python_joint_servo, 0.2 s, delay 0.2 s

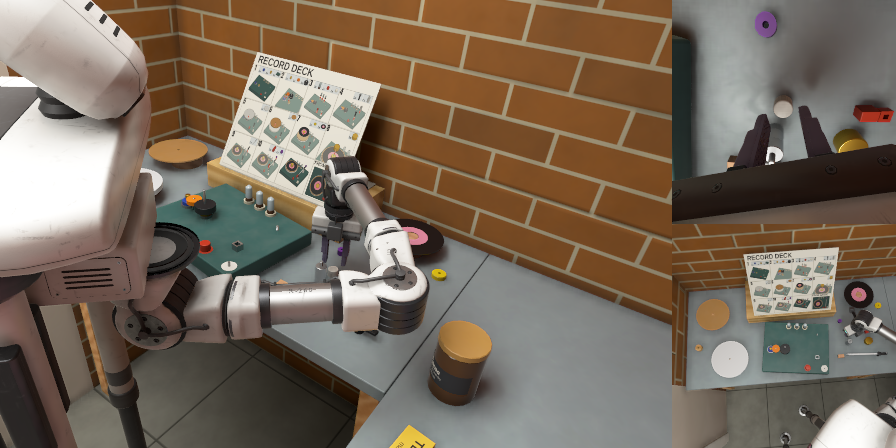R joints 14 93 -83 110 -84 96 30, 591 303 50, 0 0 -100, 91 -41 0, 34. Torso joints 622. Base. Camera 340 -595 719, 23 82 -52, 97 -22 8
arm.servo_j([0.253, 1.623, -1.442, 1.927, -1.474, 1.675, 0.530])
arm.gripper.move(0.034)
torso.move(0.622)
base.move(0.000, 0.000, 0.000)

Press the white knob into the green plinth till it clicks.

arm.servo_j([0.253, 1.616, -1.455, 1.934, -1.490, 1.663, 0.533])
